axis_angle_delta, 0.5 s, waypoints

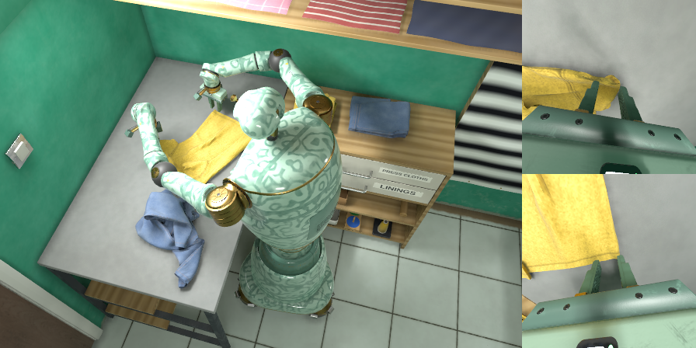R 587 -202 50, 1 0 -100, 99 13 1, 30. L 658 101 50, 8 -6 -99, 85 -52 10, 36. Base. Camera -419 635 1501, 36 -40 -84, -77 -64 -2

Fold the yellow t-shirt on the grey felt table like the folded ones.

right position: -0.3 -0.2 -2.7; rotation: 0.81 -0.02 -0.59 0.9
left position: -0.1 0.0 -2.5; rotation: 0.65 0.75 -0.14 3.5
base: 0.0 0.0 0.0
